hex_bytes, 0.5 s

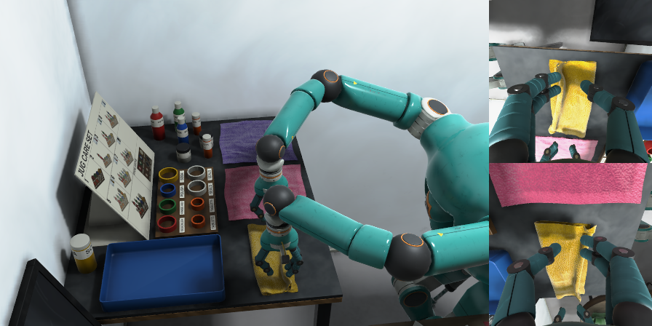R 50 1041 1093, 2 100 -1, 100 -2 10, 29, tips 0 -23 146, 12 23 147, -12 22 147. L 61 1042 899, 2 100 1, -100 2 -10, 29, tips 0 24 145, 12 -22 147, -12 -22 147. Base. Camera 1110, -2 61 79, 100 3 0

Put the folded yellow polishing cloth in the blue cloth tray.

7E35E5848762808802CAC8007F480B8007FF80B80080A80B7CE9898368878077FCC9F80080480B80080180B80080180B800800800
